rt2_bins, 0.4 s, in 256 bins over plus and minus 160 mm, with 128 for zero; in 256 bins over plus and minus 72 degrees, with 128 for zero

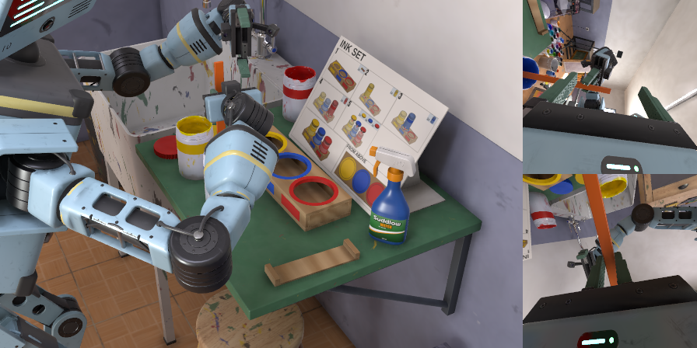R 477 -104 1140, 15 96 -25, -99 16 1, 19. L 571 -33 1194, -34 -94 0, 1 -1 100, 110. Base. Camera -45 -1295 1854, 38 72 -58, 89 -46 0

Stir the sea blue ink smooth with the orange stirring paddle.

0 128 128 83 128 128 127 255 128 128 128 128 128 128 0 128 128 128
